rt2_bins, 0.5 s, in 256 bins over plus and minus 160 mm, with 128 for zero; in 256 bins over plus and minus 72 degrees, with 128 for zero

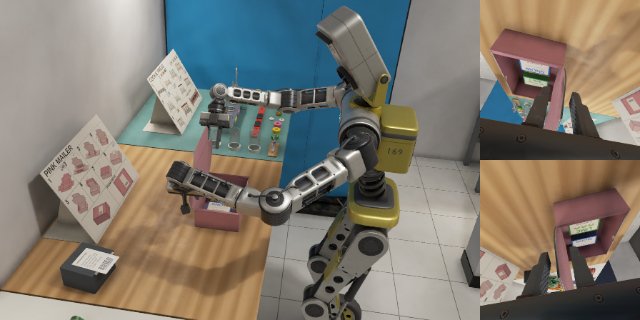R 568 -93 172, -4 61 -79, -100 -6 0, 30. L 550 239 171, 4 -61 -79, 100 6 0, 30. Base. Camera 155 1467 1099, 16 -84 -52, -98 -21 3

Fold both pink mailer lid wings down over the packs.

0 122 128 128 128 128 114 255 121 127 128 128 128 142 255 128 128 128
